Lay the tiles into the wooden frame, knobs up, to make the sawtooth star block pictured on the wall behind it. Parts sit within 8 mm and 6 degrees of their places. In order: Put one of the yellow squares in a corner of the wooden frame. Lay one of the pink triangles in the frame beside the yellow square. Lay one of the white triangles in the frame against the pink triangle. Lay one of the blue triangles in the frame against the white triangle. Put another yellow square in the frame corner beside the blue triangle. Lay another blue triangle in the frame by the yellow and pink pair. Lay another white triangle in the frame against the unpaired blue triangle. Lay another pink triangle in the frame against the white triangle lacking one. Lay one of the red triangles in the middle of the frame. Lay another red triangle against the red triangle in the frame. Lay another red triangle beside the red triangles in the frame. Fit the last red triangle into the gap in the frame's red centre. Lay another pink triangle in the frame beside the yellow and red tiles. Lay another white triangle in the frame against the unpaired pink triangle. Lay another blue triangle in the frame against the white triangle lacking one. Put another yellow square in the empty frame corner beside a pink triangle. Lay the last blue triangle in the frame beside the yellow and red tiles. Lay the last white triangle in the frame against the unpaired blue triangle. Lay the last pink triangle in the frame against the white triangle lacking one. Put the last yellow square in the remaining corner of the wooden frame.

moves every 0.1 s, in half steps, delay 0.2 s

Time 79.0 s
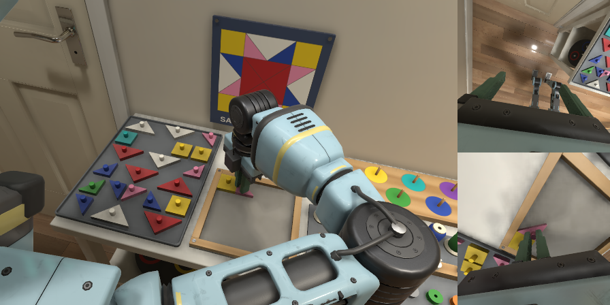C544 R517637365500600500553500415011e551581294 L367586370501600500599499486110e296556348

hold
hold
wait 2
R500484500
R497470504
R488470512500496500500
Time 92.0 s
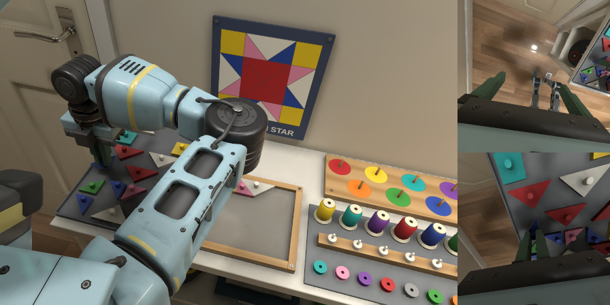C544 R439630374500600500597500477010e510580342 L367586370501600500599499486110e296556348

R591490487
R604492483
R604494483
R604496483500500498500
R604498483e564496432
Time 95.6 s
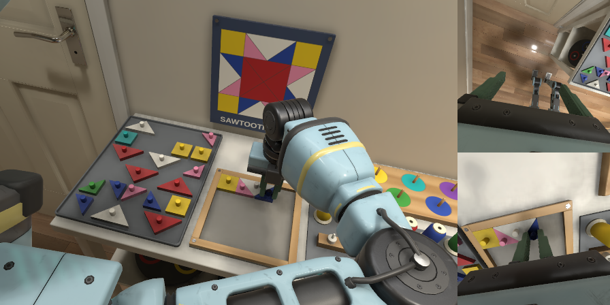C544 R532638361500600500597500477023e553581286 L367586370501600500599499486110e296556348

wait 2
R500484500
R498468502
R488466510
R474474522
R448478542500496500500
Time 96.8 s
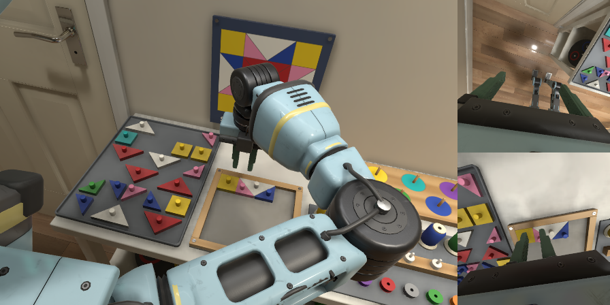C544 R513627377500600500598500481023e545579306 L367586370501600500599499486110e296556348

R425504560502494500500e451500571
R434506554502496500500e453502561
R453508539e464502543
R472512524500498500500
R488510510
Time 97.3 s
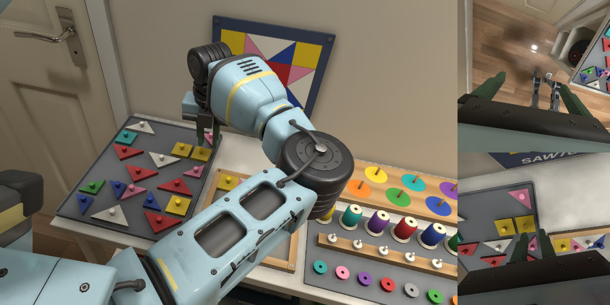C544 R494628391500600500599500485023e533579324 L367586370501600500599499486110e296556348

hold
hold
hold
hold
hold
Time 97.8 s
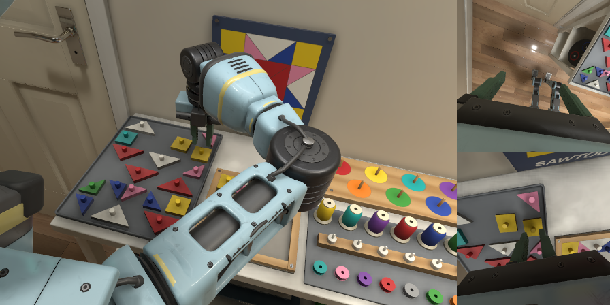C544 R493629393500600500599500486023e532579326 L367586370501600500599499486110e296556348

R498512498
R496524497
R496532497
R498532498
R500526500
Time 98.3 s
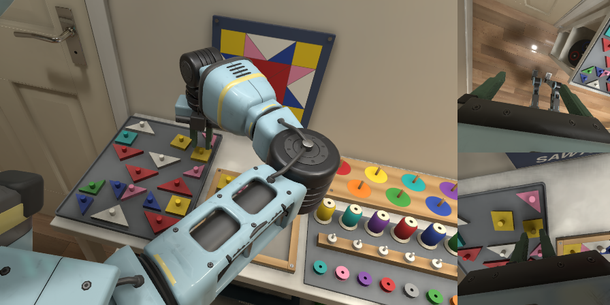C544 R492634392500600500599500486023e532581325 L367586370501600500599499486110e296556348

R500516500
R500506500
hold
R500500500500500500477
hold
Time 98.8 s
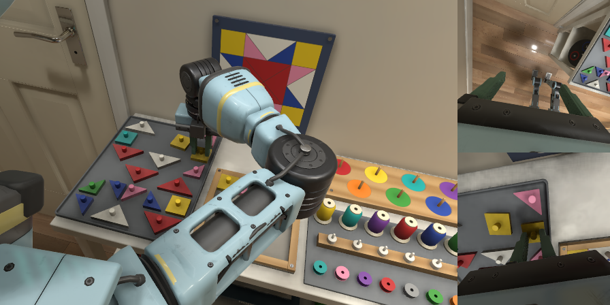C544 R492638392500600500599500486023e532583325 L367586370501600500599499486110e296556348

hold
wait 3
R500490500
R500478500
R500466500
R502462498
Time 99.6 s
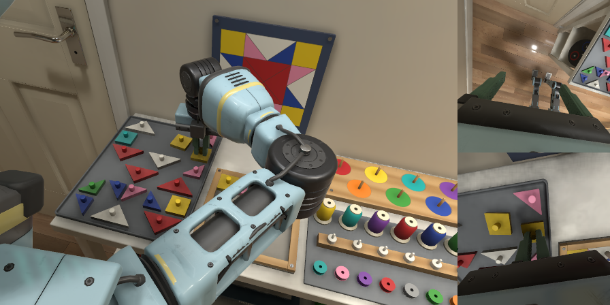C544 R492636392500600500599500486011e532582325 L367586370501600500599499486110e296556348

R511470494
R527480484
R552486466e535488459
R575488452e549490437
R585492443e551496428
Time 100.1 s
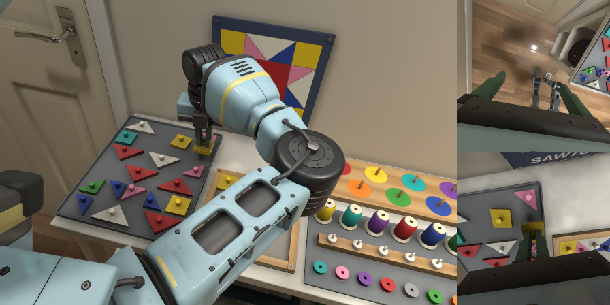C544 R496628390500600500599500486011e536579321 L367586370501600500599499486110e296556348

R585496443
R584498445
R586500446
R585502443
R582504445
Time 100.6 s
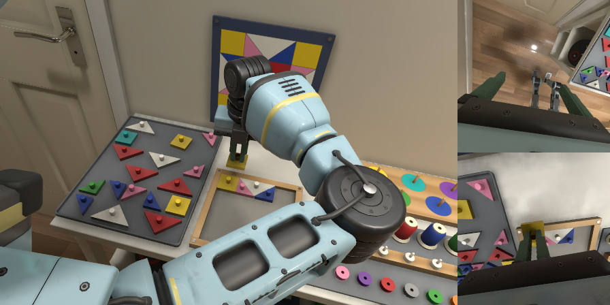C544 R519627375500600501599500486011e548579301 L367586370501600500599499486110e296556348

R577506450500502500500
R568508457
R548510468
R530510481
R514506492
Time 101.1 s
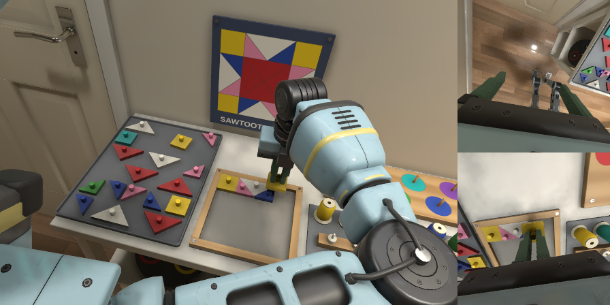C544 R539629362499600501599501485011e553580284 L367586370501600500599499486110e296556348

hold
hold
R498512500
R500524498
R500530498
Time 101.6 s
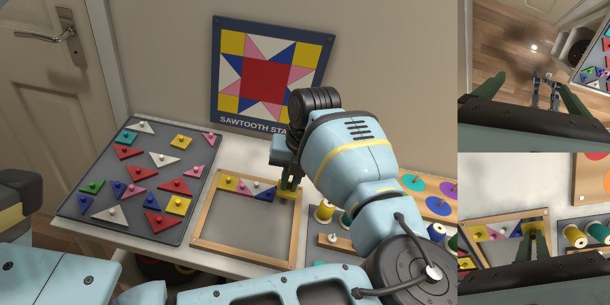C544 R542630360499600501599501485011e553580283 L367586370501600500599499486110e296555348

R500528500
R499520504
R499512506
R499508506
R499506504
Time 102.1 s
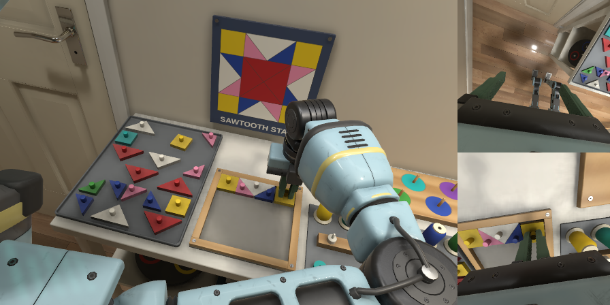C544 R542637360499600500599501485011e553582284 L367586370501600500599499486110e296555348

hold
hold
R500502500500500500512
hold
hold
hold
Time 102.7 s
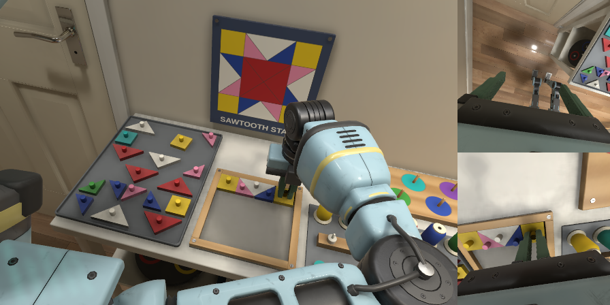C544 R542638361500600500599501485021e553582284 L367586370501600500599499486110e296555348

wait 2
R500484500e500490498
R498468502e500488500
R486470502e500492502
R465480500500498500500e499496508
R437482503500496500500e497496516
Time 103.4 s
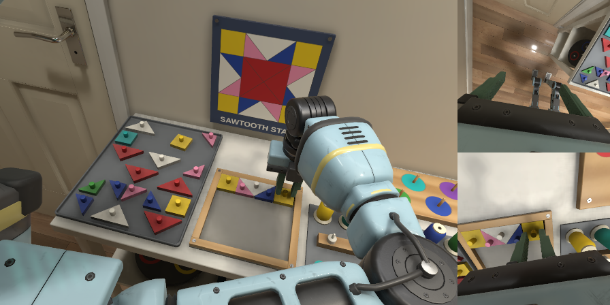C544 R541634361499600500599501485023e553580284 L367586370501600500599499486110e296555348

R410484503500494500500e496492524
R396484501500494500500e493492531
R394486502500494500500e489498539
R396490503500494502500e486500546
R396494503500494502500e483498550
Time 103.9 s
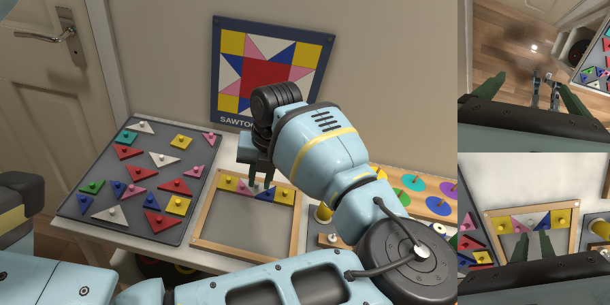C544 R520629361500600501599500489023e551579291 L367586370501600500599499486110e296556348

R396492503500494502500e478498557
R396492503500494502500e471496564
R396496501e466496567
R396496501500494500500e462494569
R396498501500494500500e455500572
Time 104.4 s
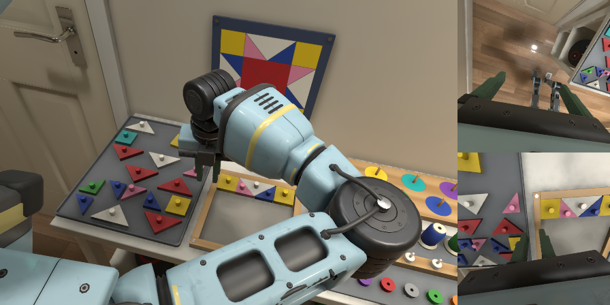C544 R492627362500600501600500495023e545578307 L367586370501600500599499486110e296556348

R396496503500494502500e449494570
R396502501500494502500
R398502503500494502500
R406506502500494502500
R416506502
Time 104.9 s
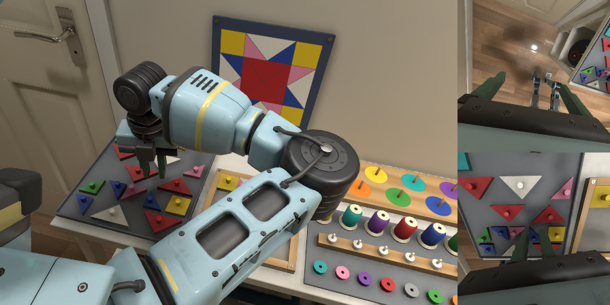C544 R464627362500600501600500500023e530578327 L367586370501600500599499486110e296555348

R441508500500498500500
R465510500500498500500
R486506500
R496502499
Re500492500
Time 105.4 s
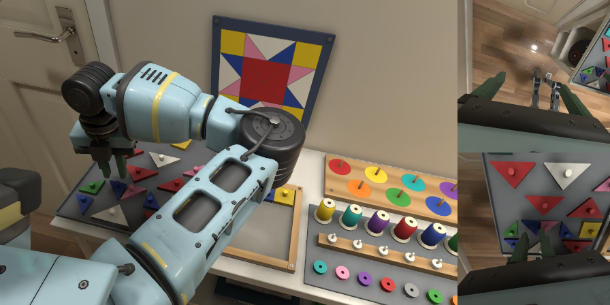C544 R448629362500600501600500503023e520579335 L367586370501600500599499486110e296555348

hold
hold
R502514502
R504528503
R504536501
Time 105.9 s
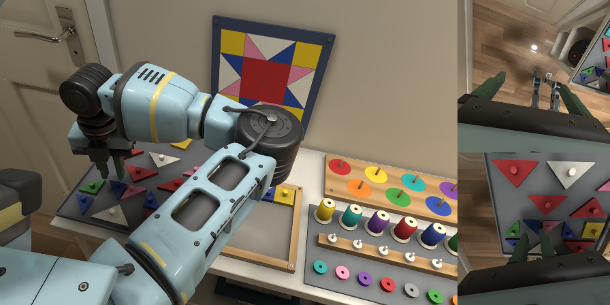C544 R447629362500600501600500503023e520579335 L367586370501600500599499486110e296555348

R502536500
R500528500
R500518500
R500508500
hold
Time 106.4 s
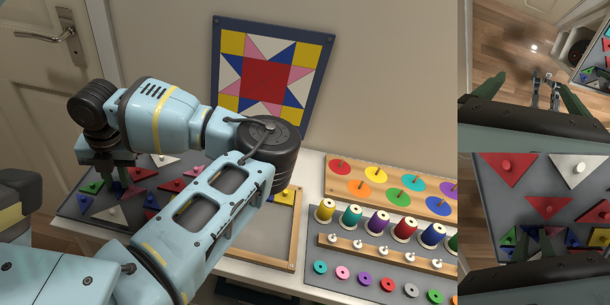C544 R448637362500600501600500503023e521583335 L367586370501600500599499486110e296555348

hold
R500500500500500500478
hold
hold
hold
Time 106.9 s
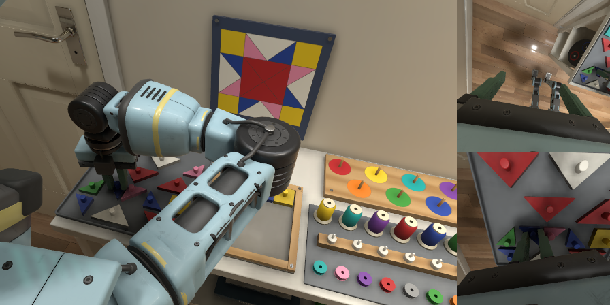C544 R448638362500600501600500503011e521583335 L367586370501600500599499486110e296555348

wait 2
R500490500
R500478500
R500466502
R502462500
R514468500
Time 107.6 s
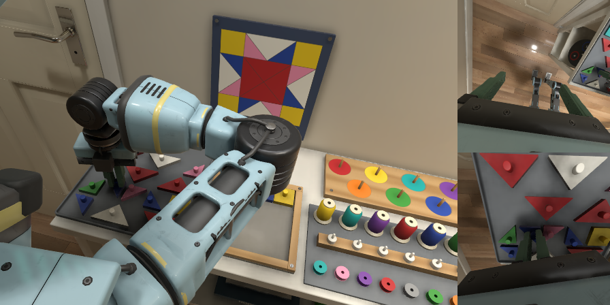C544 R448634362500600501600500503010e521581335 L367586370501600500599499486110e296555348

R535480498
R566486495e552488458
R592490493e563490442
R605492492e569496429
R607494494e563498426
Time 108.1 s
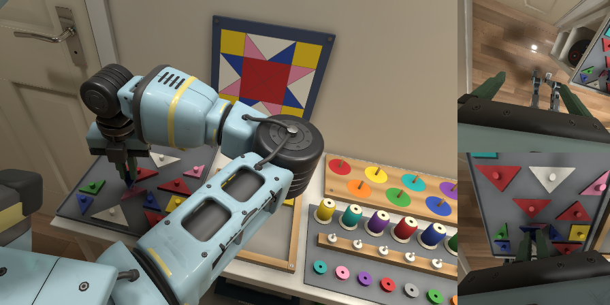C544 R461628362500600501600500503010e531578326 L367586370501600500599499486110e296556348

R605498493
R607498494
R607500492
R605504492500500498500
R597506492
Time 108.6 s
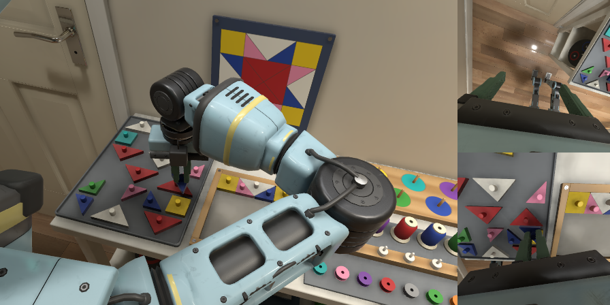C544 R490627360499600500600501503010e546579305 L367586370501600500599499486110e296556348

R584508494
R560510496
R537512498
hold
R504502501
